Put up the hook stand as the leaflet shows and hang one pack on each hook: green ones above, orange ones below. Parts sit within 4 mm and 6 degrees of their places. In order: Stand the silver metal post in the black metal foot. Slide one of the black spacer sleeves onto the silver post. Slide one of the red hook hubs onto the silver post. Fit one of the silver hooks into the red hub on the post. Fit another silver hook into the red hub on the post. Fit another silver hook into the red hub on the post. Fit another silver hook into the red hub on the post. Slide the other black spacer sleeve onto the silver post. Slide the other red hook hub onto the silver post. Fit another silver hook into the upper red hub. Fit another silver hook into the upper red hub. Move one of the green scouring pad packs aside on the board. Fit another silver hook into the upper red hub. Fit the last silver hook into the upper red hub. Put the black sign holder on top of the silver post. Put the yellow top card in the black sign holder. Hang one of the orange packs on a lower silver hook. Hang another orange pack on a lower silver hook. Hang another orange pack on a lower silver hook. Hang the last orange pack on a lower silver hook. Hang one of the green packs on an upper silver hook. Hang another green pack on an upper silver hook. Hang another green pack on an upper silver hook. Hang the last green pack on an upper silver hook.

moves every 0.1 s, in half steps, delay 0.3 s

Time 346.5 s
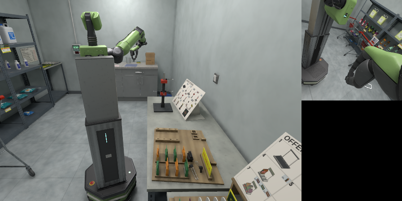C525 R455563677494599491421490440006t515532624i516560625m507545562r490543556e473500630

B500499488
B500499475
R504500498 B500499462
B501499451
B500499442
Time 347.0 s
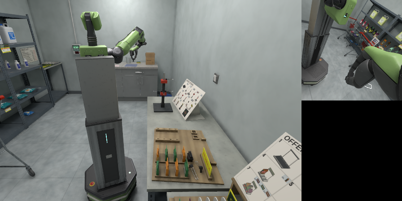C525 R456563676494599491420490440006t515532624i516560625m507545562r490543556e472500629

B500499435
R500498497500502500500 B500499429
Ri502486495 B500499425
R501498498500500500500 B499499423
B499499423
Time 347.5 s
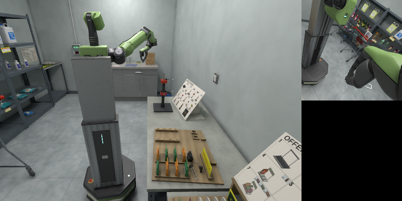C525 R485563662492599493410489458006t515532624i516560625m507545562r490543556e489500614

B499499426
R497500500 B499499430
B499499437
B500499445
B500499455
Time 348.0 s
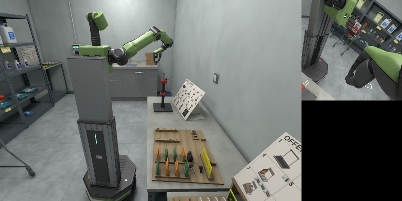C525 R518563632490599495402489486006t515532624i516560625m507545562r490543556e509500586

R497500503 B499499466
B499499477
B499499489
R496498505
R496500505
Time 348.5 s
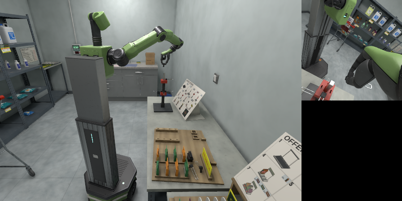C525 R534563611489599497401489503006t515532624i516560625m507545562r490543556e517500564

hold
R500500500
hold
hold
hold
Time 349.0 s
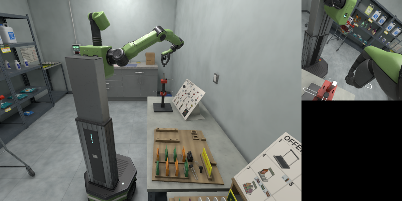C525 R534563610490599497401490504006t515532624i516560625m507545562r490543556e518500562

hold
R499520504501500498500 B500500500
R499542507
R502562507500498497500
R504574508501498496500
R503582505502498494500
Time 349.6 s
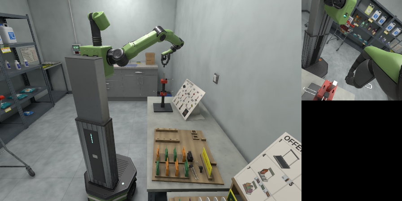C525 R534564610490599498401490504006t515532624i516560625m507545562r490543556e518501562

R503578503501498496500
R501560498501498496500
R500540500501498496500
R500520500
hold
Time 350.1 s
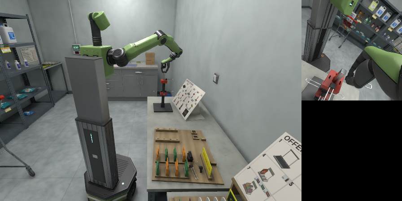C525 R535586611494600498400494502006t515532624i516560625m507545562r490543556e520509567

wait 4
R500498500
hold
hold
hold
R497508500
